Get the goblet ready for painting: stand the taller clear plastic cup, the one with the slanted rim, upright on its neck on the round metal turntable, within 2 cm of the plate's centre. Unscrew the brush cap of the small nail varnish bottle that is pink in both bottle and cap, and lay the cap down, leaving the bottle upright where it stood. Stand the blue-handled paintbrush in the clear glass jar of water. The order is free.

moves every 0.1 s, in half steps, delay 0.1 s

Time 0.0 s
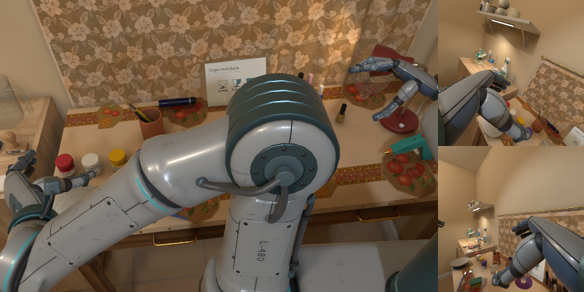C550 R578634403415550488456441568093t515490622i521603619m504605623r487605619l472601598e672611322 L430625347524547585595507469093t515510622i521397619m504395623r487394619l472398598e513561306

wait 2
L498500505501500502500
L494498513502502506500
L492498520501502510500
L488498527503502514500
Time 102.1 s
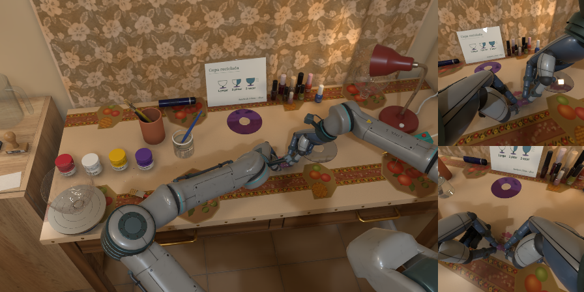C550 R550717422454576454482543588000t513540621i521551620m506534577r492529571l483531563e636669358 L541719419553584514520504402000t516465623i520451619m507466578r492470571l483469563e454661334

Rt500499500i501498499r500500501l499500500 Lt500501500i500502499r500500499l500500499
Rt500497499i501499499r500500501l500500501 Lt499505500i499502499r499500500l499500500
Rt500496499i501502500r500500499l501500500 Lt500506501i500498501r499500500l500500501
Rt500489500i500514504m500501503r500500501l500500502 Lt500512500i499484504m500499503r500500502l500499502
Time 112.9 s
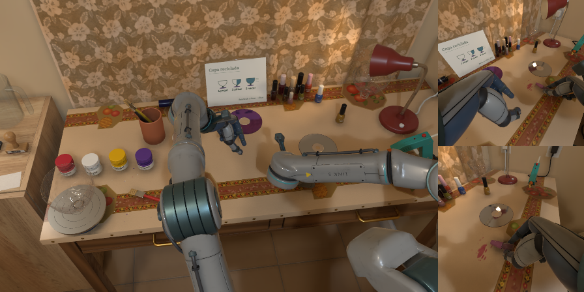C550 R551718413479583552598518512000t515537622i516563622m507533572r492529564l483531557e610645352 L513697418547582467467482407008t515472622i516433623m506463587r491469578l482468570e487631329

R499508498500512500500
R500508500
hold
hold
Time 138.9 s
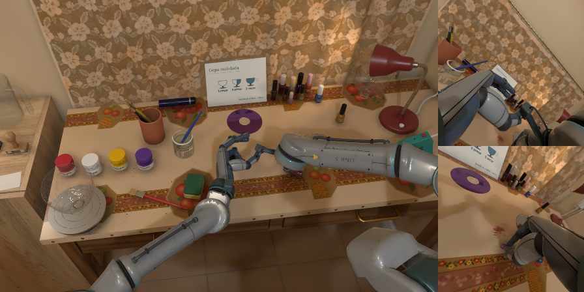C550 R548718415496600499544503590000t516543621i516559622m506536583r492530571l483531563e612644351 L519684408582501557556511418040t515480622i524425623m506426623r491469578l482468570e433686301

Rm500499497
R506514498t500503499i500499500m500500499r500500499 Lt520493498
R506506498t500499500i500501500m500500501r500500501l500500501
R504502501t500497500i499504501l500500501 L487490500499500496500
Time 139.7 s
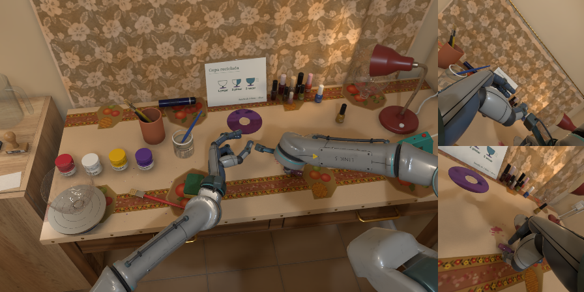C550 R549717415499600499545501589005t516531622i515567623m506536584r492530574l482531565e611643350 L512681409583499556556510418033t533474620i524425623m506425623r491469578l482468570e432688298

Rr499501503l500500504 L465498508499500498500t483506502
R500500500t500499500m500500501l500501503 L479500505t487505501
R500504500r500500502 Lt493503500
Rl500501502 Lt497501500
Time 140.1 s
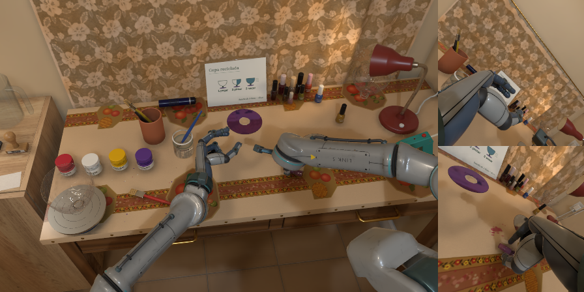C550 R549717415500600500545500589009t515528622i515567623m506536586r491532577l482532569e610643350 L505681411583499556556509418039t518479622i524425623m506425623r491469578l482468570e432690293

hold
hold
R500506500
R500512500
R500514500
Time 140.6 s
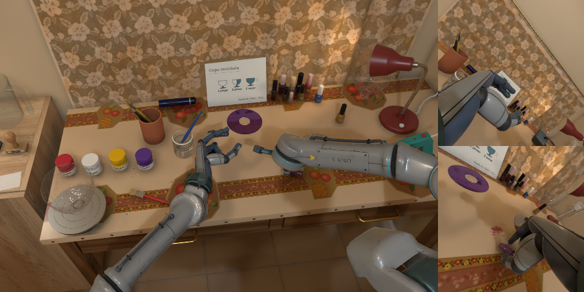C550 R549718415500600500545500589009t515528622i515567623m506536587r491531579l482532570e610644350 L505681411583499556556509418039t515480622i524425623m506425623r491469578l482468570e432690293

R500512500
R500508500
hold
Rt500499501
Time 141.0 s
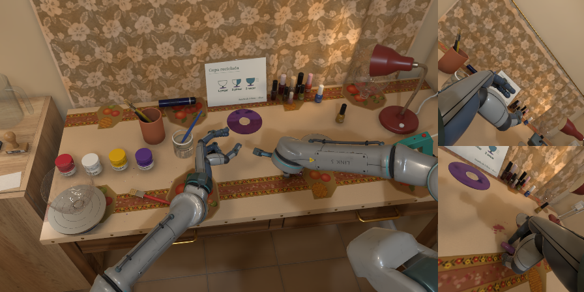C550 R549720415500600500545500589009t515528621i515567623m506536587r491531579l482532570e610644351 L505681411583499556556509418039t515480622i524425623m506425623r491469578l482468570e432690293

hold
Rt500503501i500497500
R502502499t500504501
Rt500505500i500497500
R501502502t499506499i500496499
R501502502t500506499i501495499
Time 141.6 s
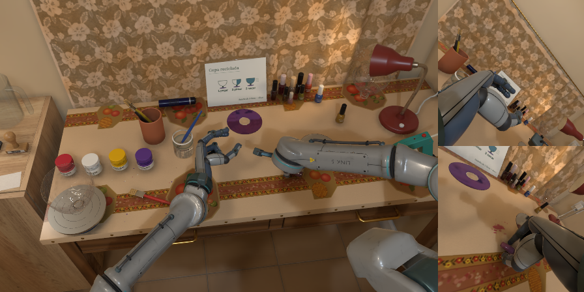C550 R549720415500600500545500589005t515530623i515565623m506536587r491531579l482532570e610644351 L505681410583499556556509418039t515480622i524425623m506425623r491469578l482468570e432690293

Rt500505500i500498500
Rt500501500i499505501
Rt501505498i500499500m500499499r500500498l501500499
Rt501510496i501493499m501498496r500499496l501499496
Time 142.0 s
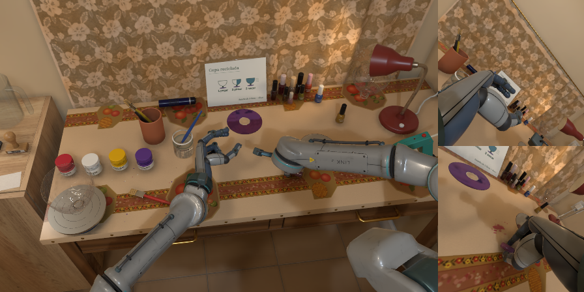C550 R549720415500600500545500589001t515534622i516564622m506536587r491531579l482532570e610644351 L505681410583499556556509418039t515480622i524425623m506425623r491469578l482468570e432690293

Rt501511495i502489497r500499496l502499496
Rt500508497i501493498m500498496r500499496l502499496
Rt500506499i501494499m500498496r500499496l502500496
Rt500504500i500496500m500498496r500499496l501499496
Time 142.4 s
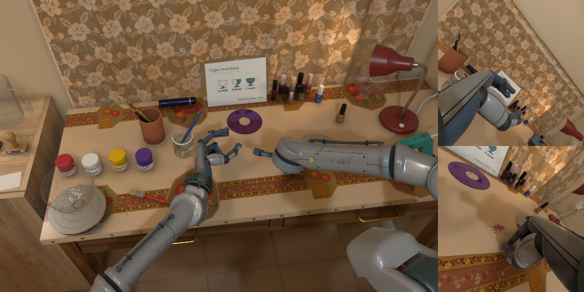C550 R549720415500600500545500589000t515538620i516563622m507534583r491531575l483531566e610644351 L505681411583499556556509418039t515480622i524425623m506425623r491469578l482468570e432690293

Rm500499496r500499496l500500497
Rt501505499i501494499m500499496r500499496l500500498
Rt501506498m500500497r500499496
hold
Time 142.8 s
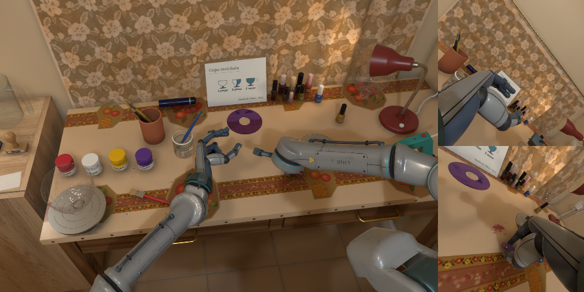C550 R549720415500600500545500589000t515537622i516563622m507533578r492529571l483531561e610644351 L505681411583499556556509418039t515480622i524425623m506425623r491469578l482468570e432690293

hold
R500500500
R500490500
R500480500
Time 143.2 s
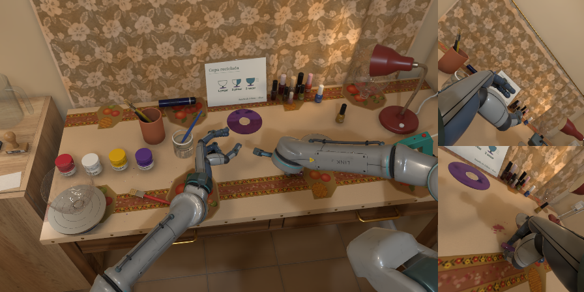C550 R549720415500600500545500589000t515537622i516562622m507533576r492529569l483531560e610644351 L505681411583499556556509418039t515480622i524425623m506425623r491469578l482468570e432690293

R501474502503500503500
R503472501505502509500
R506472504510504516500
R509472507516504522500
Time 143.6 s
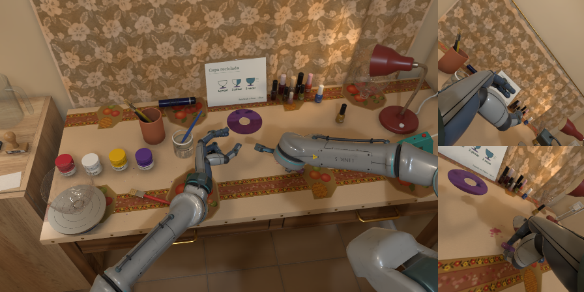C550 R549715416497600502545500589000t515537622i516562622m507533576r492529569l483531560e612642349 L505681411583499556556509418039t515480622i524425623m506425623r491469578l482468570e432690293

R511472507519506525500
R511472507520506527500
R511472509520506527500
R511474509520506527500
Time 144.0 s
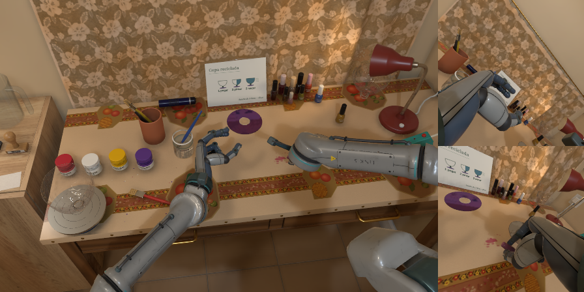C550 R551708418480597516549496587000t515537622i516562622m507533576r492529569l483531560e622642347 L505681411583499556556509418039t515480622i524425623m506425623r491469578l482468570e432690293

R511474507520506527500t502507498i500495499m500500499r500501498
R508474506520506527500
R509472507520506527500
R509474507520506527500
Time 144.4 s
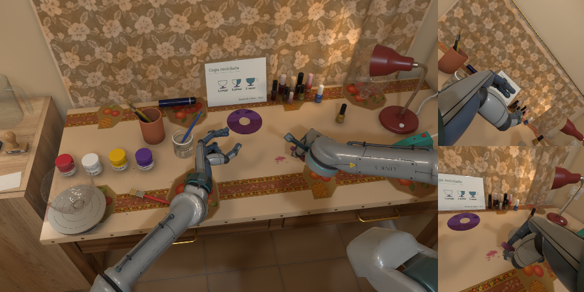C550 R552702420462587531554494584000t516537622i516562622m507533576r492529568l483531560e632643344 L505681411583499556556509418039t515480622i524425623m506425623r491469578l482468570e432690293

R509474507521506529500
R511474509521506529500
R510476509520506527500
R509476507520506527500 L503500501
